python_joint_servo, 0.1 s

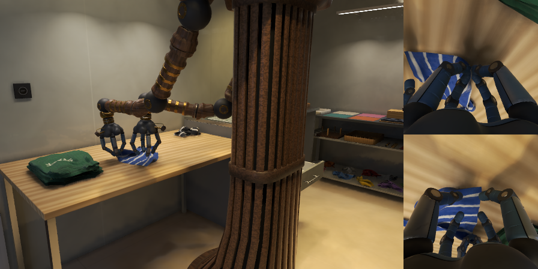R joints -45 20 6 81 -2 -98 -29, 557 167 878, 4 3 -100, 37 93 4, 59, tips 0 -39 179, 39 0 179, 0 39 179, -39 0 179. L joints -5 33 15 57 -3 -98 -120, 735 244 846, -14 -10 -98, 38 91 -15, 1, tips 0 13 175, 10 2 172, 2 -8 172, -10 3 174. Torso joints 549. Base. Camera -720 1041 1319, 68 -70 -22, -72 -69 0
right.servo_j([-0.793, 0.357, 0.111, 1.417, -0.043, -1.716, -0.508])
right.gripper.move(0.059)
right.move_thumb(0.000, -0.039, 0.179)
right.move_index(0.039, 0.000, 0.179)
right.move_middle(0.000, 0.039, 0.179)
right.move_ring(-0.039, 0.000, 0.179)
left.servo_j([-0.089, 0.584, 0.256, 0.989, -0.055, -1.706, -2.093])
left.gripper.move(0.001)
left.move_thumb(0.000, 0.013, 0.175)
left.move_index(0.010, 0.002, 0.172)
left.move_middle(0.002, -0.008, 0.172)
left.move_ring(-0.010, 0.003, 0.174)
torso.move(0.549)
base.move(0.000, 0.000, 0.000)

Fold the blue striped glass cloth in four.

right.servo_j([-0.792, 0.356, 0.112, 1.418, -0.041, -1.716, -0.509])
right.move_thumb(0.000, -0.040, 0.179)
right.move_middle(0.000, 0.040, 0.179)
right.move_ring(-0.040, 0.000, 0.179)
left.servo_j([-0.090, 0.583, 0.256, 0.990, -0.054, -1.707, -2.093])
left.gripper.move(0.000)
left.move_thumb(0.000, -0.010, 0.158)
left.move_index(-0.020, -0.001, 0.148)
left.move_middle(0.000, 0.022, 0.148)
left.move_ring(0.022, 0.000, 0.147)
